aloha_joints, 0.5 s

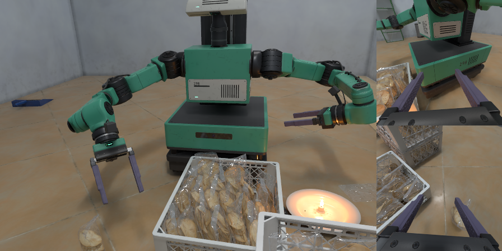R joints 69 43 -66 58 -84 55 -34, 644 -165 216, 48 44 -76, 63 -77 -4, 80. L joints -66 59 63 116 148 -115 84, 170 281 262, -41 -87 -29, -91 42 4, 80. Torso joints 24. Camera 1188 156 622, -90 -24 -36, -24 97 -5
[-1.148, 1.036, 1.092, 2.029, 2.577, -2.015, 1.462, 1.00, 1.196, 0.747, -1.157, 1.012, -1.473, 0.960, -0.596, 1.00, 0.024]

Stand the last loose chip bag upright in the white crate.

[-1.148, 1.036, 1.093, 2.028, 2.579, -2.016, 1.464, 1.00, 1.182, 0.754, -1.161, 0.821, -1.468, 0.873, -0.639, 1.00, 0.023]
